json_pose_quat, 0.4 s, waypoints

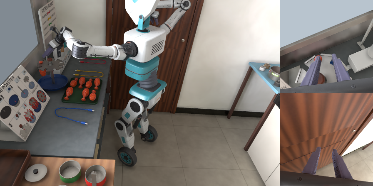R 218 -446 1199, 5 -71 -71, -100 -6 -1, 36. L 585 469 1056, 59 31 -75, 37 -92 -9, 35. Base. Camera -715 1309 1793, 41 -71 -58, -83 -55 10
{"right": {"position": [0.218, -0.446, 1.199], "rotation": [0.260, 0.672, -0.634, 0.280], "gripper": 0.036}, "left": {"position": [0.585, 0.469, 1.056], "rotation": [0.110, -0.921, -0.161, -0.338], "gripper": 0.035}, "base": [0.000, 0.000, 0.000]}

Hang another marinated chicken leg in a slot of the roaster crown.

{"right": {"position": [0.219, -0.446, 1.199]}, "left": {"position": [0.580, 0.365, 1.084], "rotation": [0.145, -0.973, -0.017, -0.177]}}
